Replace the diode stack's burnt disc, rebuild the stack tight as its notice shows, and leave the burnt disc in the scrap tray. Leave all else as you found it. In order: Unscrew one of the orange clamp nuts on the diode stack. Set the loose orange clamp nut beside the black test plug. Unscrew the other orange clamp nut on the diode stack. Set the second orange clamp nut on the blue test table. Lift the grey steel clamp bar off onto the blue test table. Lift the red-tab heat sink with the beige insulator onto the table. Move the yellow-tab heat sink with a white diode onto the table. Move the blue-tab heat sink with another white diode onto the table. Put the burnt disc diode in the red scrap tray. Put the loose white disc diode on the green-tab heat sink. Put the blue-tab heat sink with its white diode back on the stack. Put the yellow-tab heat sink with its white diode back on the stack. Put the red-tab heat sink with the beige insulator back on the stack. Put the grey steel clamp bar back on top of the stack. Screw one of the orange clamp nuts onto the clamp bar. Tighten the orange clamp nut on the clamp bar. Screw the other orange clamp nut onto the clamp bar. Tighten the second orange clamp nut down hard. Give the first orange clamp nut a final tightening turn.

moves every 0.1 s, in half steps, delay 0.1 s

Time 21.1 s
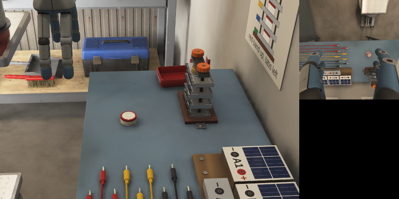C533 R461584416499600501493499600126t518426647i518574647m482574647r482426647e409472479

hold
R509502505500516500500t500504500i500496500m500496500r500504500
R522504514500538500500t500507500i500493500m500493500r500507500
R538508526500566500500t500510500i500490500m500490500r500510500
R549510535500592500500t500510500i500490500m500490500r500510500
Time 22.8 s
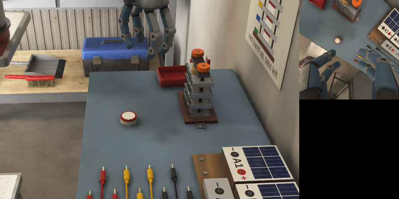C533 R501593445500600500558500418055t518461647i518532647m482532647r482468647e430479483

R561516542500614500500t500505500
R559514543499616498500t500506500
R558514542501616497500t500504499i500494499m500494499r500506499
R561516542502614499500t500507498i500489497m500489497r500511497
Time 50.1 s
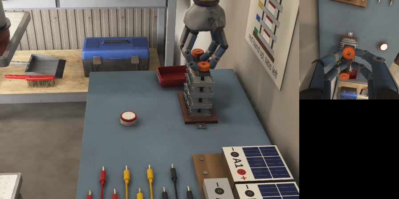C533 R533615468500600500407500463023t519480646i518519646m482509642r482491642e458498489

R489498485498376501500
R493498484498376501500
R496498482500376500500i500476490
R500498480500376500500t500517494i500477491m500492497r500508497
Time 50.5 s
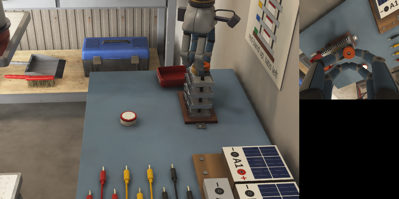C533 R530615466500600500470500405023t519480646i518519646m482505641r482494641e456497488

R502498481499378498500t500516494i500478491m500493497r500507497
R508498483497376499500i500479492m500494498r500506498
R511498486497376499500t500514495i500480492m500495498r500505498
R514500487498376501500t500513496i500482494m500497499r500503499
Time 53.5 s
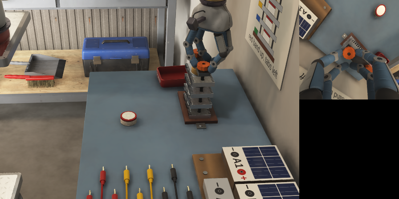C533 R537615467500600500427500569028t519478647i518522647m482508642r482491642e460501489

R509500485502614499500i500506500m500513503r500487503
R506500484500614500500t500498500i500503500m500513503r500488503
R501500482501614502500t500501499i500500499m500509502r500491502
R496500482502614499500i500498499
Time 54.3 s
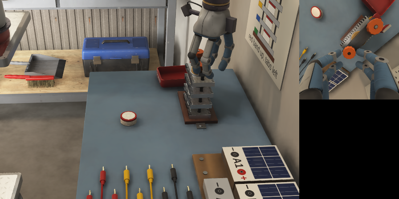C533 R537615461501600500573499568035t519474646i518525647m482525647r482475647e460502486

R484500494502614499500
R483500497502614499500
R482500499502614499500
R482502504503614501500
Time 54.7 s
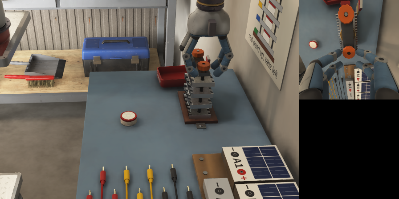C533 R534615460501600500600499493034t519475646i518525647m482525647r482475647e459501485

R484500507503614501500
R487500510500614500500
R489498514500614500500
R491500515500614500500
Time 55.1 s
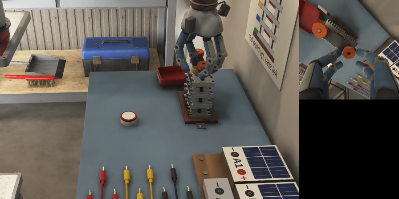C533 R531615461501600500562499422034t519475646i518525647m482525647r482475647e457498486

R494500516502608499500
R498500510502570499500
R500500504
hold
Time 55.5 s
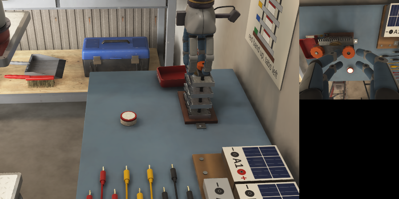C533 R530615464501600500506500400034t519475646i518525647m482525647r482475647e456497487

hold
Rt500501500i500498500m500498500r500502500
Rt500504500i500495500m500495500r500505500
Rt500504500i500495500m500495500r500505500
R500500500498498501500t500504500i500495500m500495500r500505500
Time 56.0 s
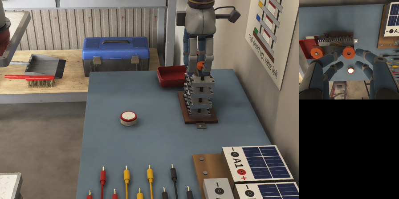C533 R530615464501600500506500400029t519477646i518523647m482522647r482478647e456497487

R499500498498486501500i500496499m500496499r500504499
R500500496500468500500t500509497i500487495m500488495r500512495
R502500490500436500500t500515494i500477490m500480491r500520491
R505500487500406500500t500516493i500476489m500480491r500520491
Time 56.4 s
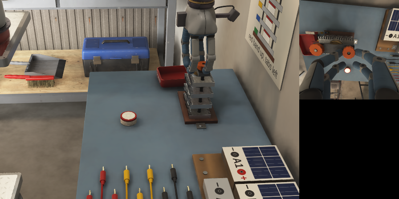C533 R530615463500600500522500402025t519479646i518520646m482514644r482486644e456497487

R509498485498390501500t500517494i500475490m500486494r500514494
R512498488498388501500i500474490m500490496r500510496
R514498492500388500500
R516498493500386500500
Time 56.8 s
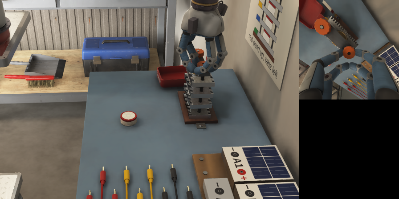C533 R532615460500600500584500446023t519481646i518520646m482506641r482494641e457499486

R516498497500386500500t500515494i500475490m500491496r500509496
R516498501498386501500i500477491m500492497r500507497
R515500504498388501500t500514495i500478492m500493498r500506498
R515500509500388500500t500513495i500479492m500494498
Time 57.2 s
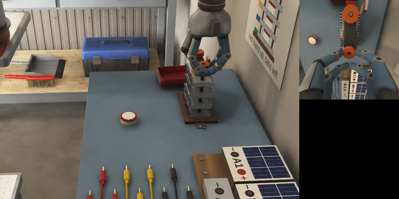C533 R535615460500600500597500524023t519481646i518520647m482506642r482494642e459501485

R514500511500386500500t500512496i500480492m500495498r500505498
R510500513500386500500t500511496i500481493m500497498r500504498
R507498516498386501500t499510497i500483494m500498499r500503499
R504500518498386501500i500484494m500499499r500502499
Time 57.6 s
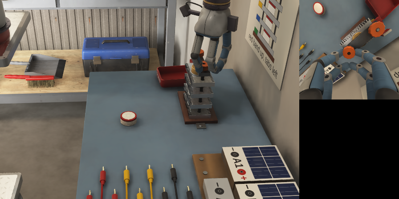C533 R538615462501600500550500587024t519480646i518520647m482506642r482494642e461503486

R501500517498386501500t500509497r500501500
R499500516500388500500i500485495m500499500
R495500518500388500500i500486495m500499500
R491500515498388501500r500501500
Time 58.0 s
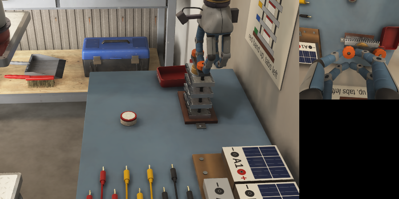C533 R539615466500600500471500596024t518480647i518520647m482507643r482493643e461502488

R489500514498386501500
R487498510498394501500
R490494507500432500500t500509497i500487496m500500499r500500499
R496490502500474500500t500508497m500501500r500499500
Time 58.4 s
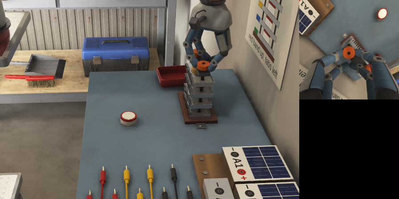C533 R536614468500600500413500549024t519480647i518520647m482507643r482493643e460500489

R499492498i500488496
Rt500510496i500485495m500498499r500502499
Rt500512496i500483494m500495498r500504498
Ri500482494m500494498r500505498
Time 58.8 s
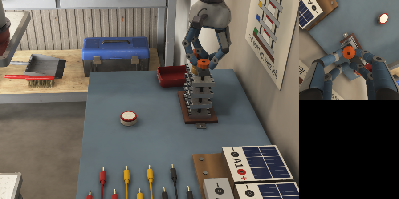C533 R536613468500600500411500545024t519480646i518520647m482507642r482493642e459499490

R500496500t500515494i500478491m500492496r500508496
R500478500500504500500t500517493i500476490m500490495r500510495
R499458498500510500500t500519493i500474489m500488495r500512495
R493452490500530500500r500512495
R486462478500552500500
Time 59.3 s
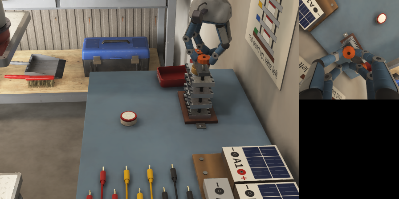C533 R536609468500600500412500548023t519480646i518519646m482505642r482494642e457498490

R475486459500572500500
R466516445501584502500
R461544434503596501500
R461558434502606499500
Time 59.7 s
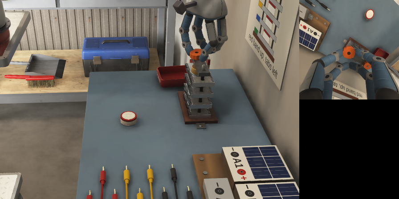C533 R531606460500600500444500583023t519480646i518519646m482505642r482494642e454495487

R461568434500612500500
R462572436500614500500
R462574436500614500500
R464576440500612500500
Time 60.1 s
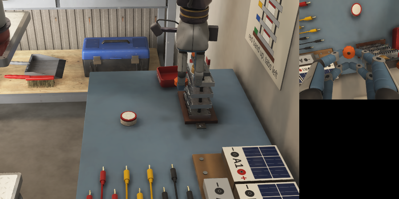C533 R523619447500600500519500598023t519480646i518519646m482505642r482494642e455499478

R466578441500612500500
R468576444500612500500
R470572450500604500500
R475566459500588500500
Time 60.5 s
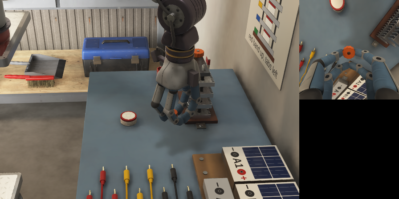C533 R516635434500600500584500554023t519480646i518519646m482505642r482494642e457507468

R483558473500562500500
R492548486499536498500
R498540496
R499532498498504501500
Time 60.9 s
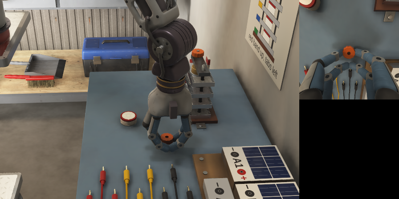C533 R512648428500600500600500509023t519480646i518519646m482505642r482494642e459515462

R500518500
R501506502500500500500
hold
R500502500
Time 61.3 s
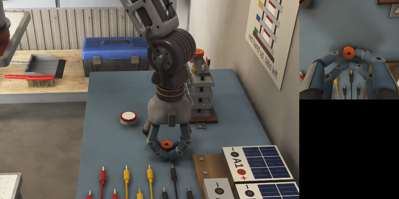C533 R512652428500600500600500507023t519480646i518519646m482505642r482494642e460517461

Rt500514495i500480493m500491496r500509496
Rt500505499i500493498m500497499r500503499
Rt500499500i500500501m500501500r500499500
Ri500501500
Rt500499500
Ri500501500m500501500r500499500
R500498500t500498500i500503500m500503500r500497500
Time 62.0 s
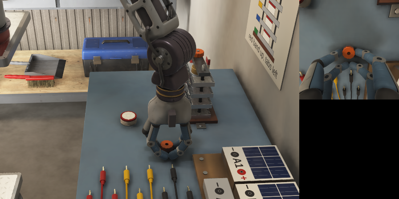C533 R512652428500600500600500507027t519478647i518521647m482507643r482492643e460517461

R500480500500504500500t500493500i500507500m500511502r500490502
R499456503500514500500t500489500i500510500m500518503r500483503
R500430504500546500500t500493500i500506500m500517503r500483503
R502414510500578500500t500498500i500502500m500512502r500488502
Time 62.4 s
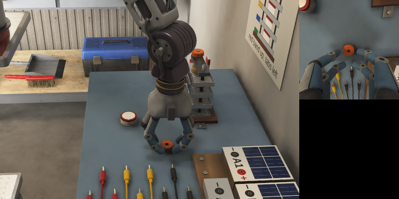C533 R512646428500600500600500499043t519470647i518529647m482519645r482481645e459514462

R509402520500600500500t500502500r500493501
R512398532502610499500
R515404548502614499500m500502500
R518412560502614499500
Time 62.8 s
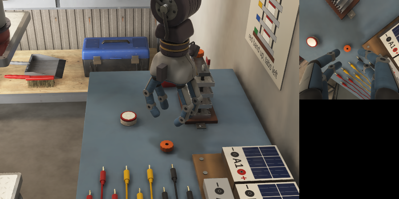C533 R514626433500600500574500433043t519470647i518529647m482528646r482472647e453503469

R525426574502612499500
R528438580502610499500
R530454590503610501500
R532464593503610501500
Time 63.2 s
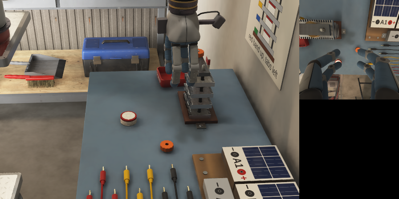C533 R519611449501600500504500400043t519471647i518529647m482529646r482471647e449493479

R533474597502608499500
R533482597500608500500
R532494600503608501500
R534502599502608499500
